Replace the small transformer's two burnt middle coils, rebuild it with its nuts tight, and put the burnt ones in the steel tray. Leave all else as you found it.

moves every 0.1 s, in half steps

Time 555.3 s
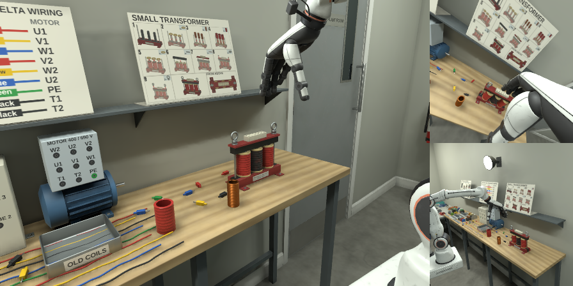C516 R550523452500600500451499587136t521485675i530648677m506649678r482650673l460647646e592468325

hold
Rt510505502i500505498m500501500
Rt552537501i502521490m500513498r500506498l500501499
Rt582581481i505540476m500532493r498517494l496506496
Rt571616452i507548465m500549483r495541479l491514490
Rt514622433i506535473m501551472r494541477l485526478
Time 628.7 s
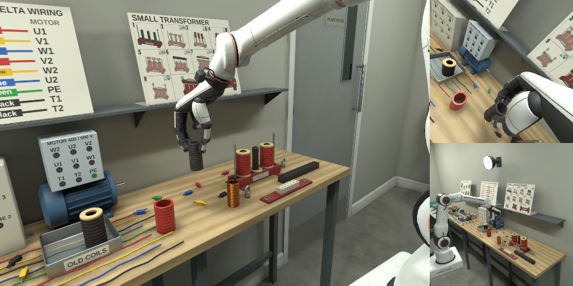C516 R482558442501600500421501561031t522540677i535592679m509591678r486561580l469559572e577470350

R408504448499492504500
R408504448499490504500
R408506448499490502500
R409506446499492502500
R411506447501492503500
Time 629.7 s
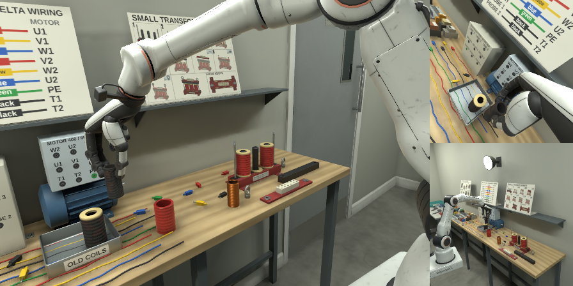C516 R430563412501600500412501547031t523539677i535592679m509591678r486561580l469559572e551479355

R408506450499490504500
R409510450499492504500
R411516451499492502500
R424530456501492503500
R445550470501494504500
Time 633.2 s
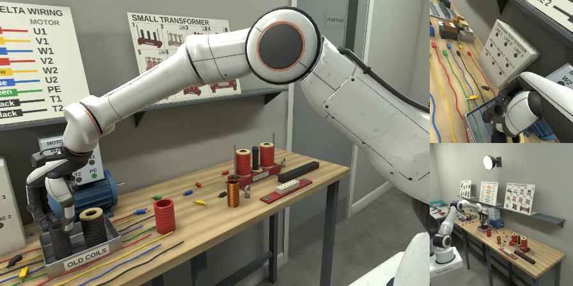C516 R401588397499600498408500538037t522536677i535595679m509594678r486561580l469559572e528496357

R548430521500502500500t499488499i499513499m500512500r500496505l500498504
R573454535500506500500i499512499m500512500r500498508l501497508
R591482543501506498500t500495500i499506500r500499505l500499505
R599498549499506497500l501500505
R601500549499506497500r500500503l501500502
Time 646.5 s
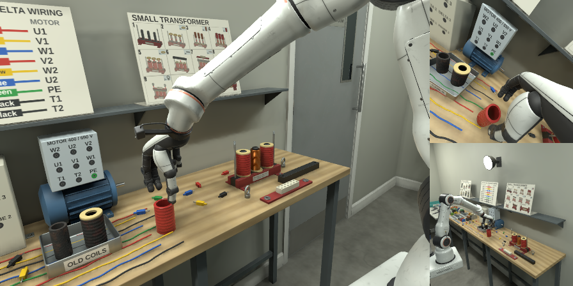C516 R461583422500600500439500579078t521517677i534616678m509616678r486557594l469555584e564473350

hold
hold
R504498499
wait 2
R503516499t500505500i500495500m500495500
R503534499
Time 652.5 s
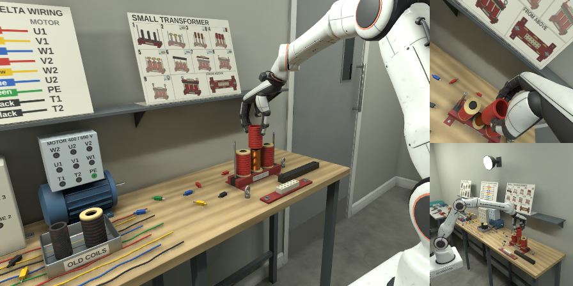C516 R538561506500600501439499579046t523531677i534599678m509599678r485561580l469560573e581481382

hold
hold
R501498498
R500504500499500497500t501525494m500489496
R500508500
R500508500
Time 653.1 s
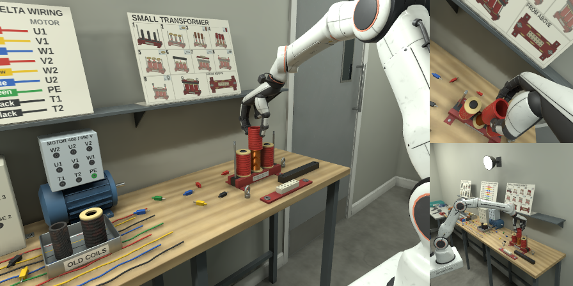C516 R538564506501600500439500579046t522531677i534599678m509599678r485561580l469560573e581482383

R501506498
R501506498
hold
hold
hold
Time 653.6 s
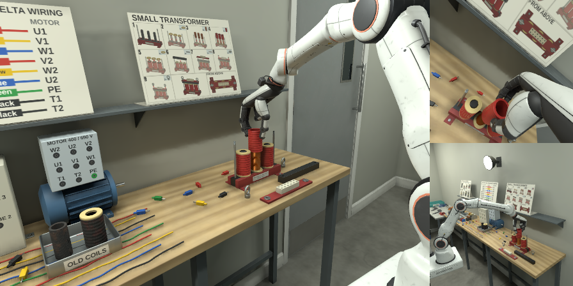C516 R538565506501600500439500579046t522531677i534599678m509599678r485561580l469560573e581482383

R501516496
R501538496
R501552498
R501552498
R501550496
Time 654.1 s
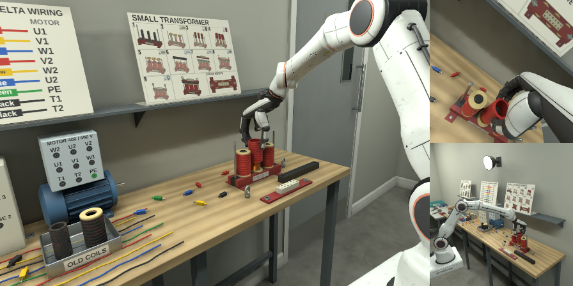C516 R538578506501600500439501579046t522531677i534599678m509599678r485561580l469560573e580484385

R501542496
R501530498
R501520498
R501506498
hold
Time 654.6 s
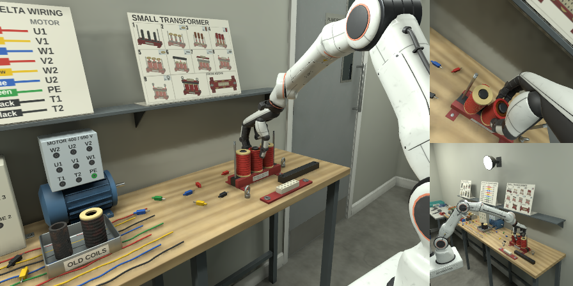C516 R538585506501600500439500579046t522531677i534599678m509599678r485561580l469560573e580485387

hold
hold
R501500498t501519496i499490498m500492497
Rt500506499i500497499m500497499
R501500498t500499500i500501500m500501500
R501498498t500499500i500501500m500501500
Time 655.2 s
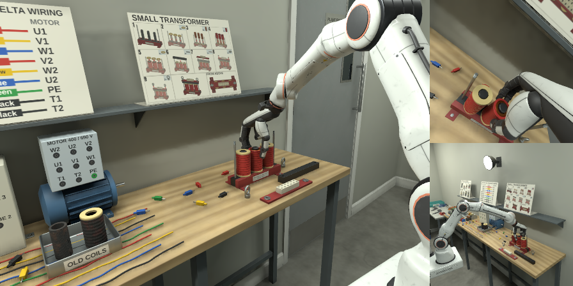C516 R538585506501600501439500579050t522529677i535600678m509600678r485561580l469560573e580485388

R501488496t500499500i499502500m500502500
R501474496t500498500i500502500m500502500
R501458498t500495500i500507500m500506500r500499502l500499502
R499448497t500490500i500511500m500511500r500500505l500500504
R496428494i499511500m500511500r500498505l500498505
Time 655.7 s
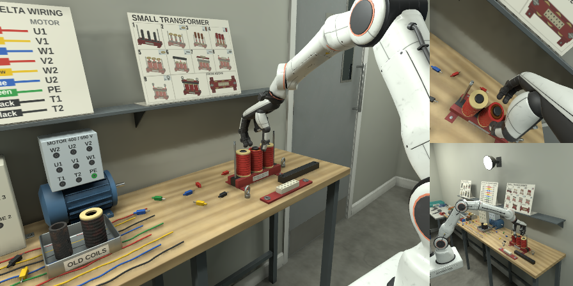C516 R538575506501600501439500579066t522522677i534610678m509609678r485560583l468559576e580484385

R490412486r501496506l501497508
R474412467498496499500t499498500r500497506l502496505
R458428447498492499500r500498505l501498504
R444454431500492500500l501500502
R437476420500492500500r500500503l501500503
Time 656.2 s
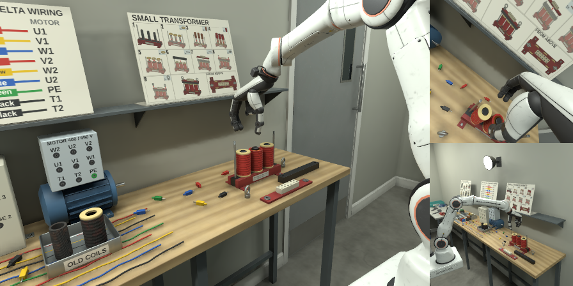C516 R527557493501600501435500576075t521518677i533614678m509614678r486556591l469556583e580477374

R432492416498490499500t500501500r500500503l501500502
R434496419497488501500
R432502423497490501500r500501502
R430504424497490501500r500501501
R425506426498490499500
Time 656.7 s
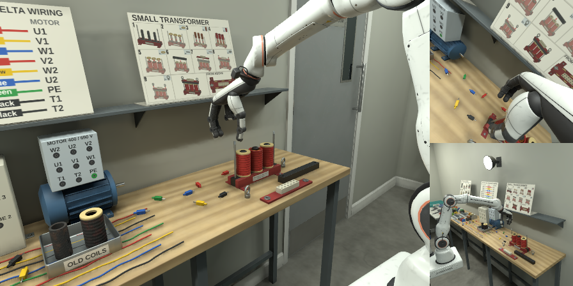C516 R508557472501600500428500570074t521519677i533614678m509614678r486557594l470556584e578472362

R423506430499490502500
R420508433499490502500
R421512436499490502500
R418514439499490502500
R418514443499490502500
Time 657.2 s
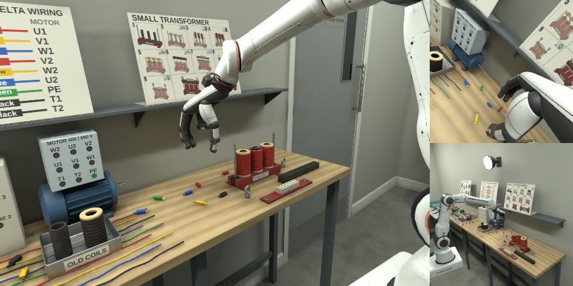C516 R485561454501600501422500563074t521519677i533614678m509614678r486557594l470556584e574472357

R417514442499490502500
R415514442497490501500
R417514442499490502500
R418514443499490502500
R417514442499490502500
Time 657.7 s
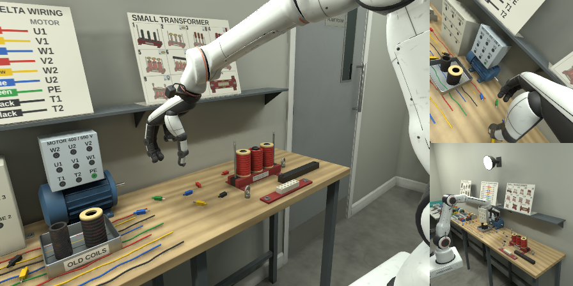C516 R462565438501600500416501555074t521519677i533614678m509614678r486557594l470556584e566474357

R415514442499490502500
R417514442499490504500
R418514443499490504500
R418514443501490503500
R416514444501490503500
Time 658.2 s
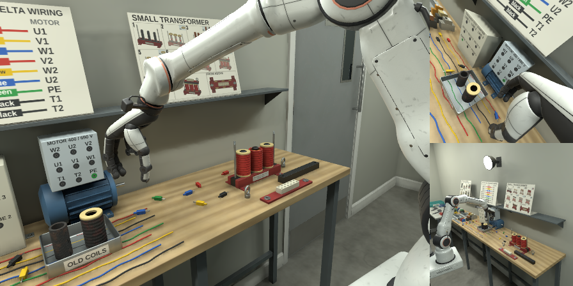C516 R438570422501600500411501547074t521519677i533614678m509614678r486557594l470556584e555478358

R418514445499490502500
R418514443499490504500
R425516448501490504500
R435518455501492503500
R459524472499496502500
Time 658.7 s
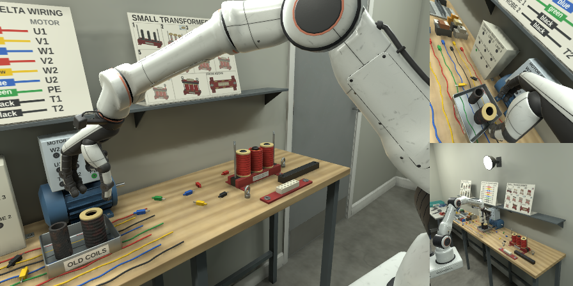C516 R417575408501600500408501539074t521519677i533614678m509614678r486557594l470556584e541486358

R483528488
R497518497
hold
hold
hold
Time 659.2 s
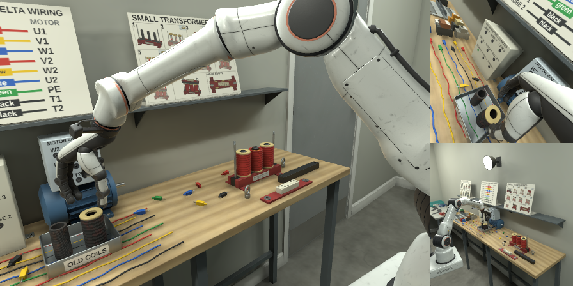C516 R416579407500600500408500539074t521519677i533614678m509614678r486557594l470556584e539487358

hold
hold
R504498499
R506496502
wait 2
R503498499
hold
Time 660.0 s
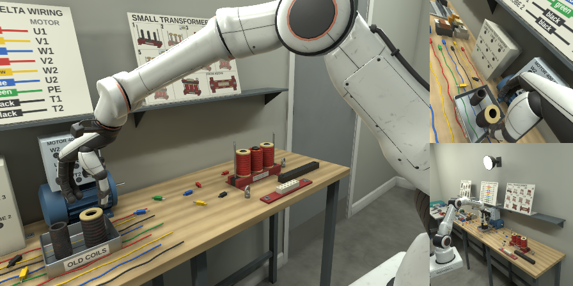C516 R416579408500600500408500539074t521519677i533614678m509614678r486557594l470556584e539487358

R503508497t500505500i500495500m500495500
R503526497
R505538498t500505500i500495500m500495500
R504538499t500504500i500494500m500495500
R504526499t500504500i500494500m500495500
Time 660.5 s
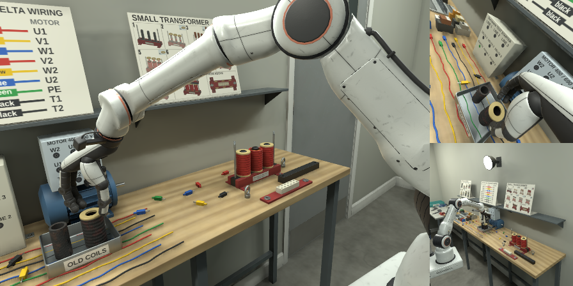C516 R416586408500600500408500539062t521524677i533608678m509608678r486557594l470556584e538489359

Rt500504500i500494500m500495500
R503498499t500504500i500494500m500495500
Rt500505500i500494500m500495500
Rt500505500i500494500m500495500
Rt500500499i500499500m500494500
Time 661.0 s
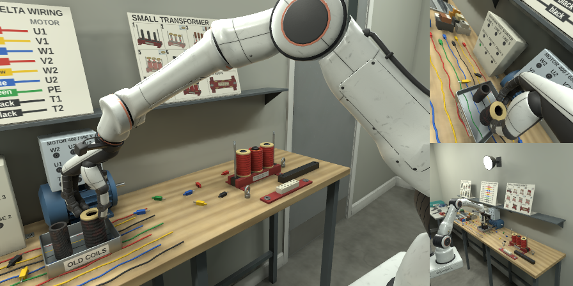C516 R416587408500600500408500539050t521529677i534600679m509601678r486557594l470556584e537489359

Rt500504499i500497499m500498499r500500499
Rt500509498i500496498m500498498r500500496l500501497
Rt501510499l501500496
Ri499496499m500497499r500500496l501501496
Rr500500496l501501496
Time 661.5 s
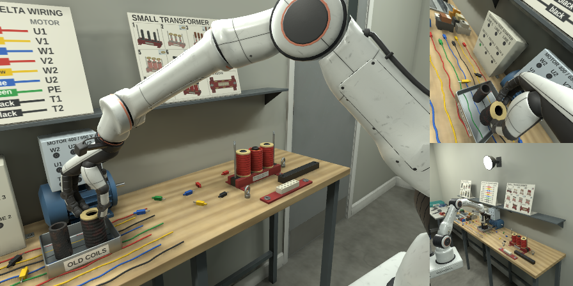C516 R416588408500600500408500539049t521530677i534599678m509600677r486557590l470556581e537489359

Ri499495500r500500496
Rr500501496l500501497
R503492499r500501496l500501497
R503480499
R508458503r499501496l500501497
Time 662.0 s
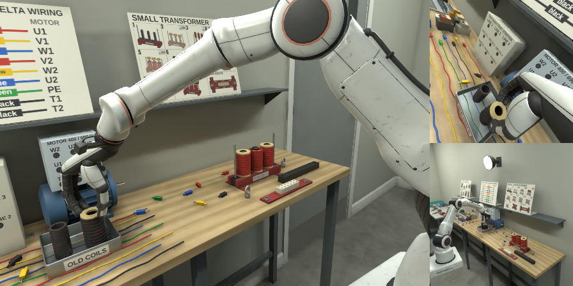C516 R416586407500600500408500539049t521530677i533599678m509600678r486558584l470558576e538488359

R514430509
R532422524500502500500r499501497l500501497
R557434544500506500500
R576456559500510500500r500502499
R584474567500510500500
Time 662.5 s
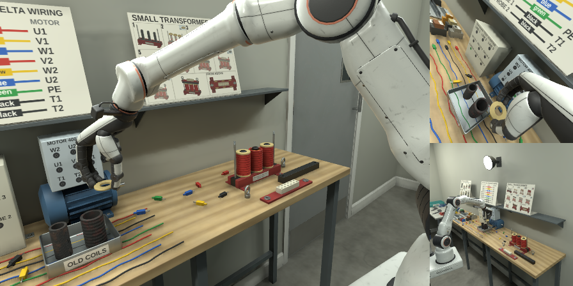C516 R427570417499600500410499543049t521530677i533599678m509600678r486559580l469559572e548482358

R588488568498510499500
R588492568499510497500r500502499
R588490568501512498500
R588488568501512498500
R588490568501510498500
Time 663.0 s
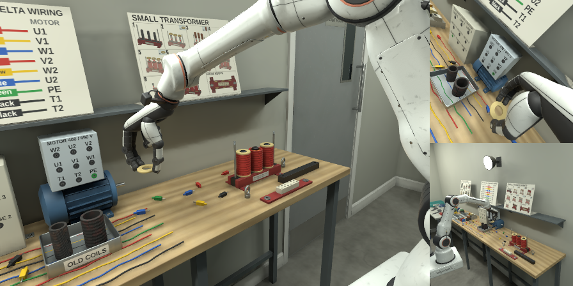C516 R451567436499600500414499552049t521530677i533599678m509600678r486561579l469559572e560477360

R587490565501510498500
R590490569501510498500
R590490569501510498500
R588490568501510498500
R588488568501512498500
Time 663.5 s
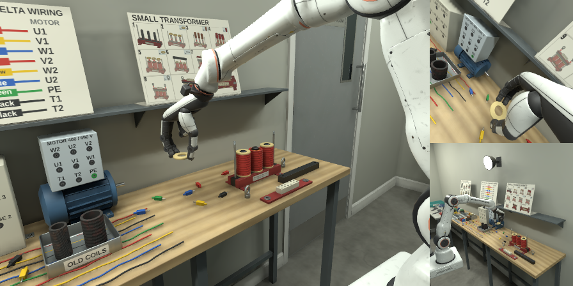C516 R474565455499600500420500560049t521530677i533599678m509600678r486561579l469559572e568475362

R589490566501512498500
R588490568503510499500
R588490568503510499500
R588488568500510500500
R588490568501510498500
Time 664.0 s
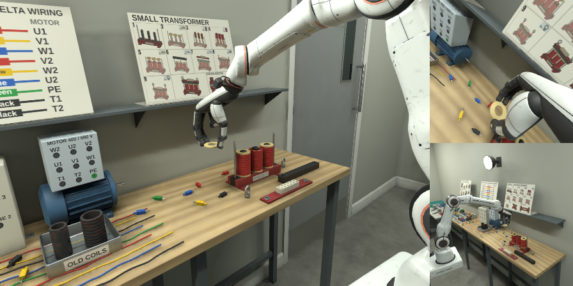C516 R498562474499600500426499567049t521530677i533599678m509600678r486561579l469559572e573475366

R587492565501512498500
R586490567501512498500
R586488567501510498500
R587490565501510498500
R588492568503512499500
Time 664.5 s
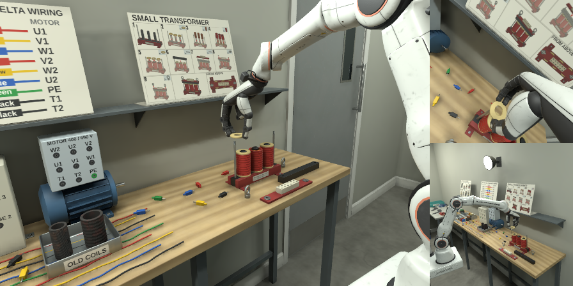C516 R522560493500600500433500575049t521530677i533599678m509600678r486561579l469559572e578478375

R582508561502510501500
R572532554502508501500
R552550538501506498500
R524556517501504498500
R507548505503502499500
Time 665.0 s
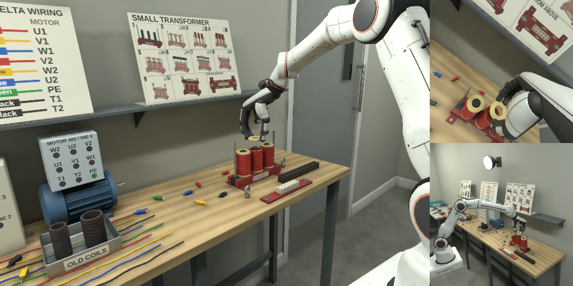C516 R538569506500600500439500579049t521530677i533599678m509600678r486561579l469559572e581483384

R501530498
R499510497
R499502497
hold
hold
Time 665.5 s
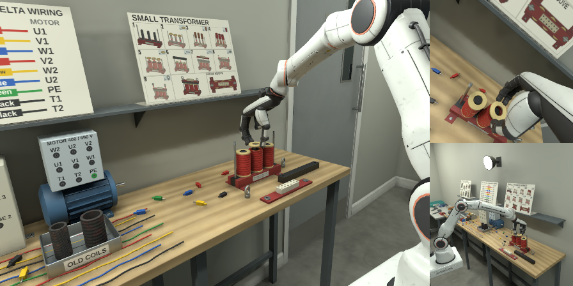C516 R538574506500600501439500579049t521530677i533599678m509600678r486561579l469559572e581483385

hold
hold
hold
R499498496
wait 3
R500502500497500503500
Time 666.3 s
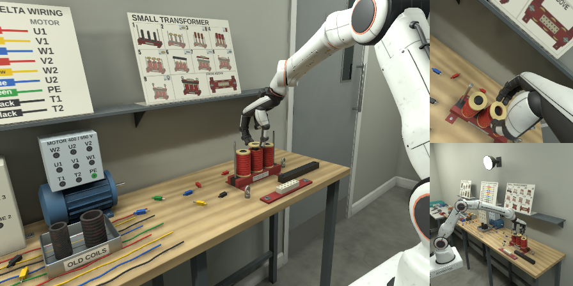C516 R537574506500600501439500579049t521530677i533599678m509600678r486561579l469559572e581483384

R500508500492500505500
R502516501
R503518499
R501510496
hold
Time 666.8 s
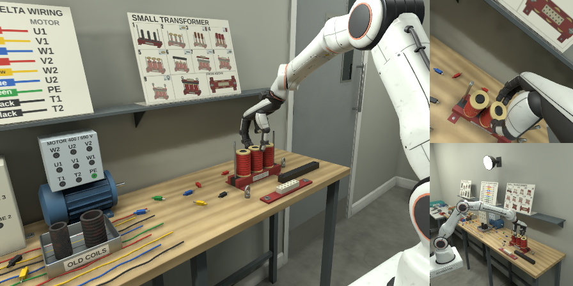C516 R537578506498600497439501579049t521530677i533599678m509600678r486561579l469559572e581485387

hold
R501500498t500504500i500498500m500498500
R501502498t500501500i500499500m500499500
Rt500499500i500501500m500501500
R501498498t500499500i500502500m500502500
R501490498t500498500i500503500m500503500
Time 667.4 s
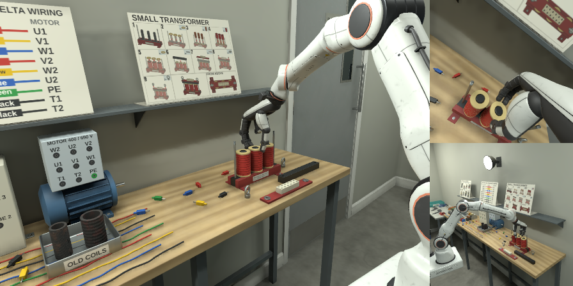C516 R537578506498600497439501579052t521528677i534600679m509601678r486561579l469559572e581485387

R503476499t500497500i500503500m500503500
R514444497t500492500i500510500m500508500r500497504l501498504
R532420494i500510500m500509500r500496505l500498504
R560430492t500496500r500497509l501497508
R587460489501500498500r500499505l500499505
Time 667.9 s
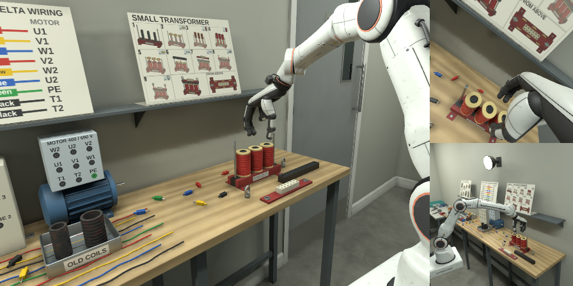C516 R544564505498600498439501579070t521521677i534612679m509611678r486557585l469557577e584482383

R605484487
R607498487r500500503l500500502
R606510494501500498500r500499504l501500502
R602524500r500500503l501500502
R588546517501500498500r500500503l501500502
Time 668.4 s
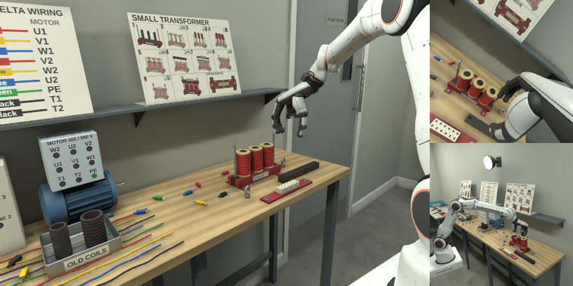C516 R573565504499600499439500579070t521521677i534612679m509612678r486557591l469556582e593480380

R566566528501500498500l500500502
R543582528r500500502
R524588521l500499501
R512590513l501499501
R505582504
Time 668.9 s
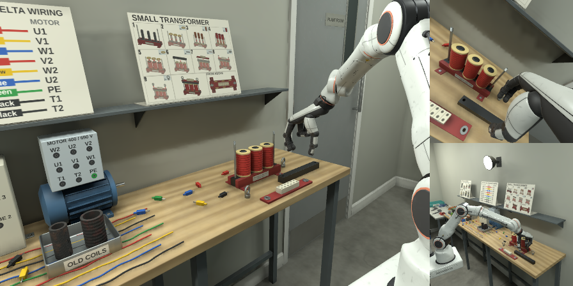C516 R584587511499600498439501579070t521521677i534612679m509612678r486557594l470555584e597489392

R501564498
R499546497
R498520499
R499504497503500499500
hold
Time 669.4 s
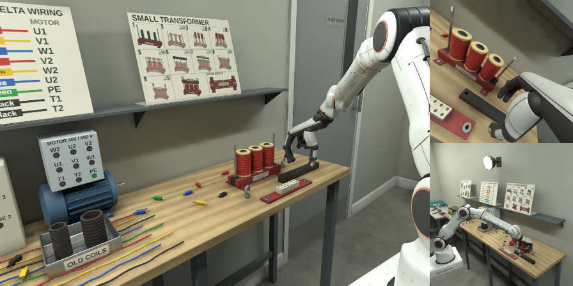C516 R585598511500600499439500579070t521521677i534612679m509612678r486557594l470555585e598491395

hold
hold
hold
R501516498t500505500i500494500m500495500
R501534498
R499542497t500505500i500494500m500495500
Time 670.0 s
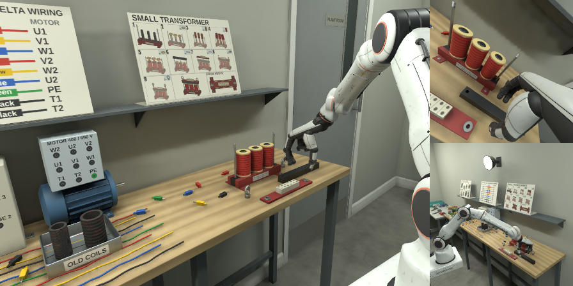C516 R585602511500600499439500579063t521524677i534608679m509608678r486557594l470555585e598492396

R499534497t500505500i500493500m500495500
R499518497t500505500i500493500m500495500
R501504498t500505500i500493500m500495500
Rt500505500i500492500m500495500
Rt500505500i500492500m500495500
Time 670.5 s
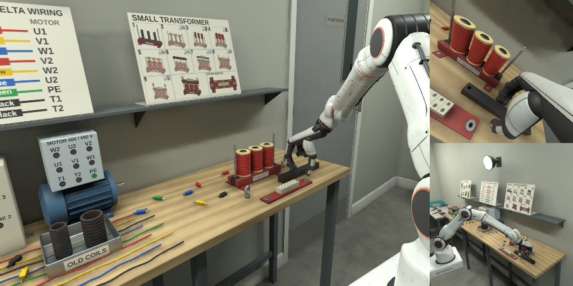C516 R585607511500600500439500579047t521531677i534598679m509601678r486557594l470555585e598494398

Rt500505500i500492500m500495500
Rt500506499i500492499m500495500
Rt500506499i500496499m500495500
Rt500505500i500498499m500495500
Rt500504500m500495500
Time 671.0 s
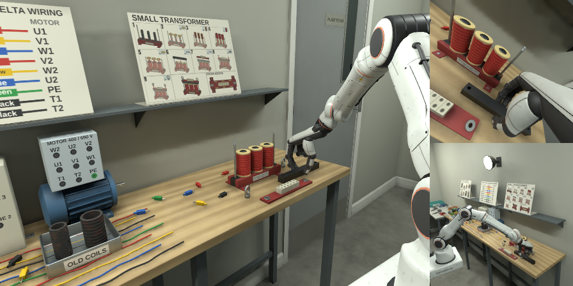C516 R584607511500600500439500579031t522539676i534591679m509593678r486557594l470555585e598494398

Rt500504500m500495500
Rt500505500m500499500
hold
Rt500504500
Rt500505498i499495499m500495498
Rt501519494i498488497m500488496r500501496l500501497
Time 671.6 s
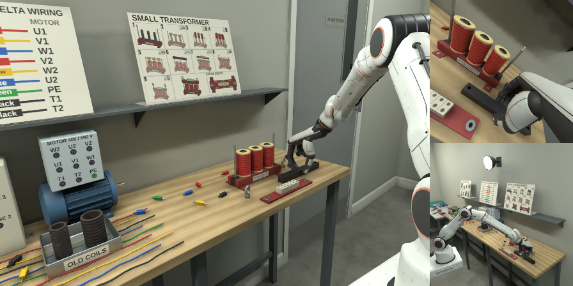C516 R585607511500600500439500579024t522545676i534591678m509591678r486557594l470555585e598494398

Rt503532488i497481494m499482493r500500496l501500496
Rt504535486i497480493m499481492r500500496l501501496
Rt504536486i497480493m499481492r500500496l501501496
Rt504535486r500500496
R501486498r499500496l500501497
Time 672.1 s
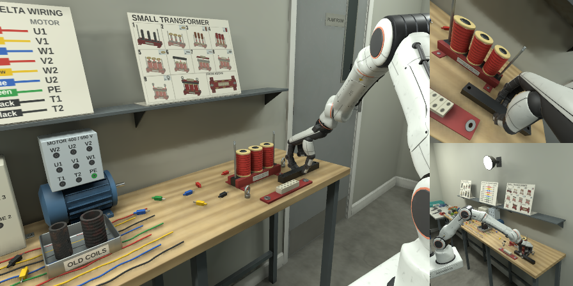C516 R585607511500600500439500579022t522546676i534589678m509589678r486557587l470557578e598494398

R501470498r499501496l500501497
R501440498
R498408499r500501496l500501497
R496384499
R492382499r500501497l500501497
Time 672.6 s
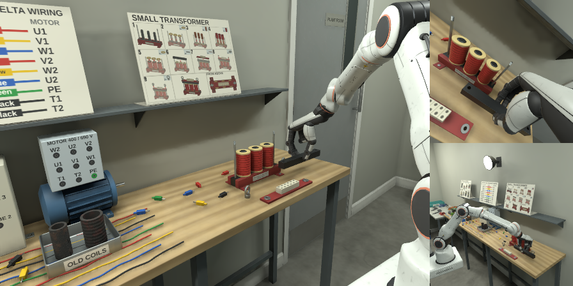C516 R584589511500600500439500579022t522546676i534589678m509589678r486558582l469558574e597489392

R479386499
R463394495r500502498
R445406493
R431418490
R419434490
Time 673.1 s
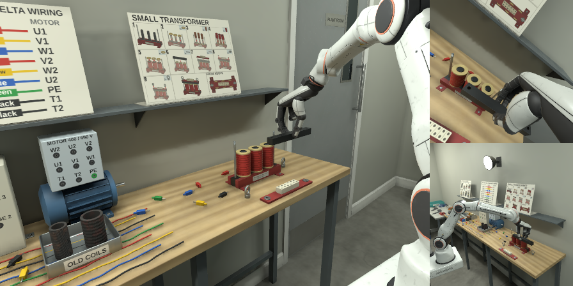C516 R571566509500600500439500579022t522546676i534589678m509589678r486560580l469559572e593483385

R412444490
R405454487
R404458484
R407460486
R415464489
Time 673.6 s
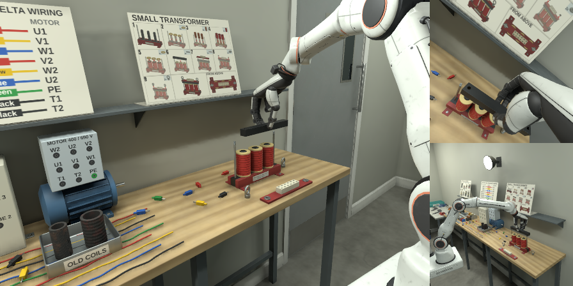C516 R545556506500600500439500579022t522546676i534589678m509589678r486560580l469559572e584481382

R435486492
R460508494
R484516496
R497508497
R503498497
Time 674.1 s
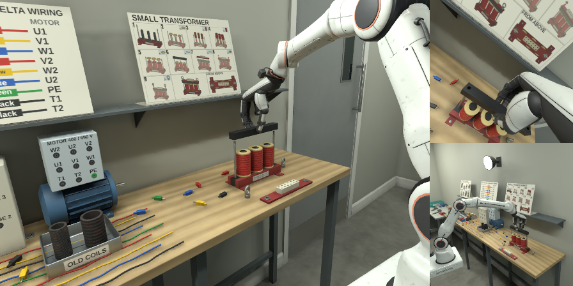C516 R538560505500600499439500579022t522546676i534589678m509589678r486560580l469559572e581481382

R503492497502500501500
hold
hold
R501496498501500498500
R501502498
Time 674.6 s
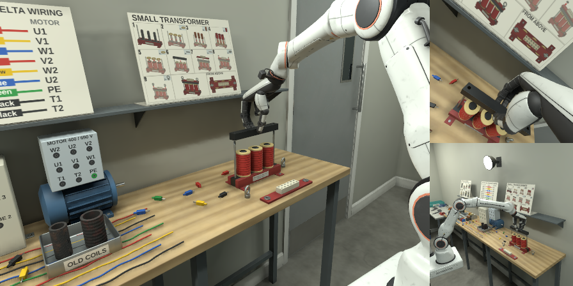C516 R538560506501600500439500579022t522546676i534589678m509589678r486560580l469559572e581481382

R501506498499500497500
R501504498
R501498498
R501492496
hold
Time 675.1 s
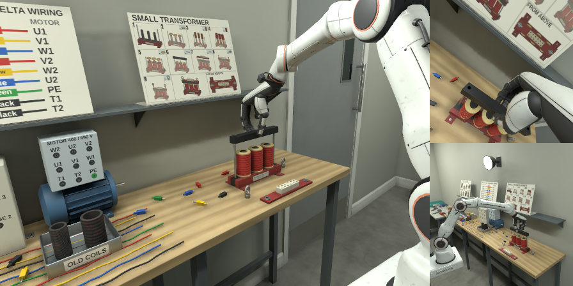C516 R538563506502600500439501579022t522546676i534589678m509589678r486560580l469559572e581482383

hold
R501506498
R501522498
R499530497
R499522497
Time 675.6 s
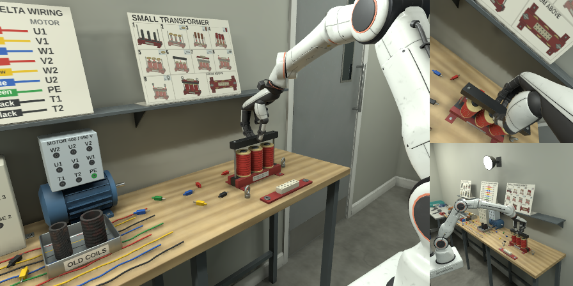C516 R538569506502600500439501579022t522546676i534589678m509589678r486560580l469559572e581483383

R501516496
R501510496
R501500496
hold
hold
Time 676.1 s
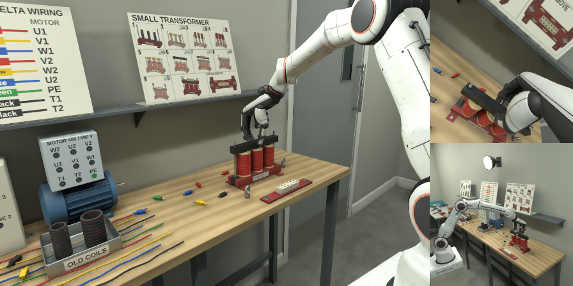C516 R538573505502600500439501579022t522546676i534589678m509589678r486560580l469559572e580483384

R501498498t502518494i498490497m499490496
R501500498t499500500i500499500m500499500
Rt500499500i500501500m500501500
R501496498t500499500i500502500m500502500
R501484498t500500499i500503500m500503500
